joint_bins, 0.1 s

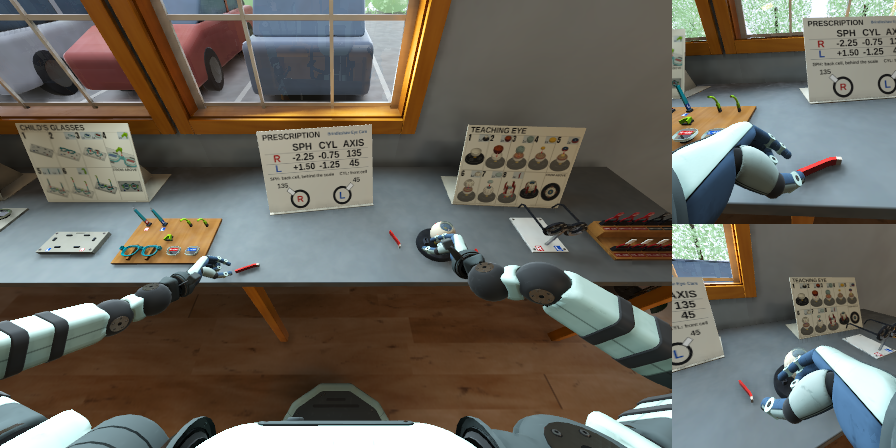R joints 42 77 134 135 45 50 -1, 492 -257 152, 52 52 -68, 71 -71 -1, 17, tips 13 19 105, 13 60 105, 6 37 62, -8 34 55. L joints 122 77 10 110 -16 8 -35, 481 332 41, 30 -66 -69, -91 -41 -1, 12, tips 12 -22 104, 13 -57 106, 6 -37 62, -8 -34 55. Torso joints 737. Base. Head 0 49. Camera 131 0 647, 66 0 -75, 0 -100 0

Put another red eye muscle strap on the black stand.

128 128 128 128 128 128 128 52 128 128 128 128 128 128 128 128 128 128 128 128 124 125 130 128 126 129 130 37 128 128 128 128 128 128 128 128 128 128 128 128 128 128 128 128 128 128
